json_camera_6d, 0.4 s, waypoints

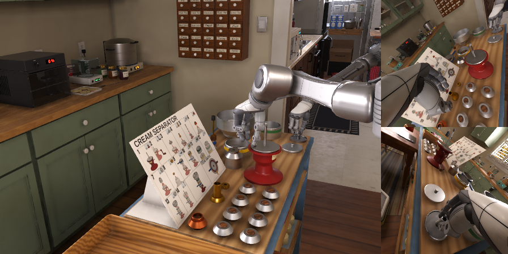R 518 26 1658, 2 94 35, -87 20 -46, 7, tips 17 39 133, 26 64 135, 6 61 134, -11 43 67. L 179 37 1046, 2 94 35, 42 31 -85, 33, tips 15 -26 134, 26 -76 135, 7 -76 135, -11 -43 71. Base. Camera 679, -2 -93 -35
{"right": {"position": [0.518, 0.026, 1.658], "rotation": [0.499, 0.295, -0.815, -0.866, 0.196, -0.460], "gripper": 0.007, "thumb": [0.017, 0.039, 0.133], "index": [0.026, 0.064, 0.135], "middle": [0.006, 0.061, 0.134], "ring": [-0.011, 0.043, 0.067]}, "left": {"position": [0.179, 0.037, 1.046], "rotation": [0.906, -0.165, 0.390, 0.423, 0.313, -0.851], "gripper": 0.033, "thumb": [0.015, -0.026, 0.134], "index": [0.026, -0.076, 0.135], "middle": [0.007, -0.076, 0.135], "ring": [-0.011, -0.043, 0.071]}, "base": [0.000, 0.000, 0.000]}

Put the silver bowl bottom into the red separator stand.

{"right": {"position": [0.495, -0.012, 1.610], "rotation": [0.499, 0.296, -0.815, -0.866, 0.196, -0.459], "gripper": 0.000, "thumb": [0.020, 0.072, 0.117], "index": [0.022, 0.043, 0.126], "middle": [0.006, 0.047, 0.126], "ring": [-0.011, 0.044, 0.063]}, "left": {"position": [0.179, 0.037, 1.045], "rotation": [0.906, -0.165, 0.390, 0.423, 0.313, -0.851], "gripper": 0.033, "thumb": [0.015, -0.026, 0.134], "index": [0.026, -0.075, 0.135], "middle": [0.007, -0.076, 0.135], "ring": [-0.011, -0.043, 0.071]}, "base": [0.000, 0.000, 0.000]}
